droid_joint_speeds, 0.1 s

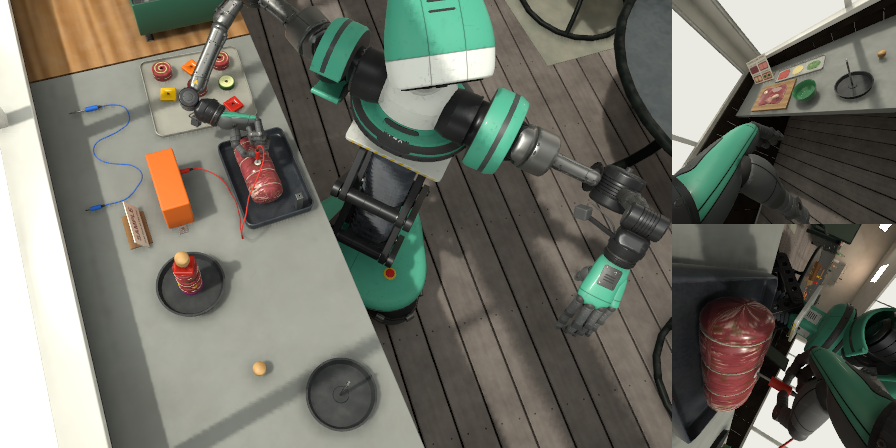R joints 85 115 -104 119 -24 84 -14, 257 -298 123, 52 79 -31, -85 52 -8, 2, tips 18 34 106, 18 57 107, 6 45 62, -11 44 56, -22 42 51. L joints -34 77 85 111 90 -98 9, 356 478 335, 0 0 -100, -100 0 0, 96, tips 15 12 123, 21 -106 124, 4 -106 125, -13 -107 122, -28 -104 102. Torso joints 266. Base. Camera 947 114 1422, -42 -11 -90, -44 89 10

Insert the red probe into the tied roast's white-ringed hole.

[-0.10, -0.09, 0.01, -0.03, -0.08, -0.09, 0.18, 1.00, 0.001, 0.012, -0.013, 0.011, -0.019, -0.020, 0.000, 0.000, 0.000, 0.000, 0.000, 0.000, 0.000, 0.000, 0.000, 0.00, 0.01, 0.00, 0.00, 0.00, 0.00, 0.01, 0.00, 0.000, 0.000, 0.000, 0.000, 0.000, 0.000, 0.000, 0.000, 0.000, 0.000, 0.000, 0.000, 0.000, 0.000, 0.000, 0.000, 0.000, 0.000, 0.00]
